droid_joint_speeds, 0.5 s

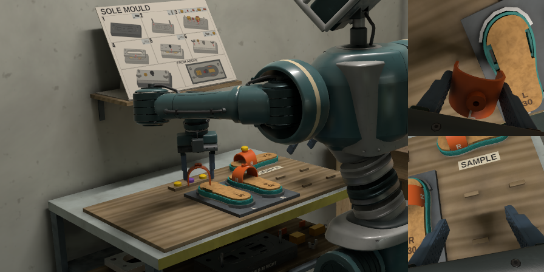R joints 70 64 -88 140 -143 80 82, 401 -210 127, 57 0 -82, 0 -100 -1, 80. L joints 87 32 -98 93 -93 81 26, 481 126 100, -1 1 -100, -58 -81 0, 64. Torso joints 453. Base. Camera -908 1208 661, 76 -60 -25, -63 -77 -4

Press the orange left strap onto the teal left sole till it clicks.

[0.00, 0.00, 0.00, 0.00, 0.00, 0.00, 0.00, 0.28, -0.02, -0.31, -0.01, -0.23, 0.02, -0.02, 1.18, 0.50, 0.000, 0.000, 0.000, 0.000]
